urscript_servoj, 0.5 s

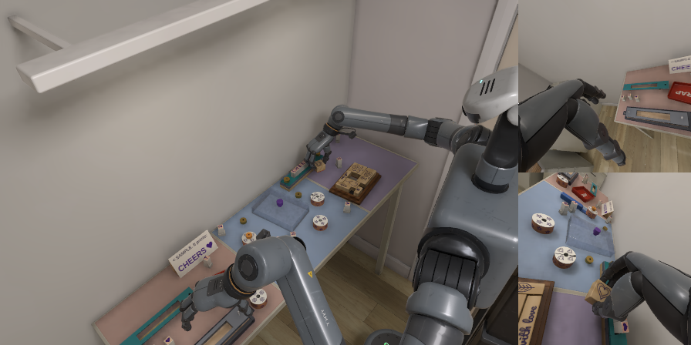R joints 26 58 -22 83 88 -66 -48, 603 -358 93, 1 -1 -100, 56 83 0, 34, tips 16 19 123, 26 70 124, 6 70 124, -13 40 60. L joints -8 67 32 133 56 -101 50, 439 456 361, 0 0 -100, -87 -50 0, 96, tips 17 13 122, 29 -106 123, 6 -107 125, -18 -107 121. Torso joints 720. Base. Camera 108 711 1077, 45 -61 -66, -84 -54 -8
servoj([0.4562, 1.0039, -0.3810, 1.4495, 1.5335, -1.1470, -0.8411]) # right
rq_move(164) # right
set_thumb([0.016, 0.019, 0.123]) # right
set_index([0.026, 0.070, 0.124]) # right
set_middle([0.006, 0.070, 0.124]) # right
set_ring([-0.013, 0.040, 0.060]) # right
servoj([-0.1366, 1.1764, 0.5641, 2.3285, 0.9755, -1.7680, 0.8704]) # left
rq_move(0) # left
set_thumb([0.017, 0.013, 0.122]) # left
set_index([0.029, -0.106, 0.123]) # left
set_middle([0.006, -0.107, 0.125]) # left
set_ring([-0.018, -0.107, 0.121]) # left
set_torso([0.720])
set_base([0.000, 0.000, 0.0000])

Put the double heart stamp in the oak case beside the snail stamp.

servoj([0.1476, 1.1794, -0.2487, 1.8179, 1.3468, -0.9445, -0.2925]) # right
rq_move(203) # right
set_thumb([0.018, 0.032, 0.121]) # right
set_index([0.025, 0.062, 0.123]) # right
set_middle([0.006, 0.063, 0.122]) # right
set_ring([-0.013, 0.041, 0.057]) # right
set_base([0.000, 0.000, 0.0001])
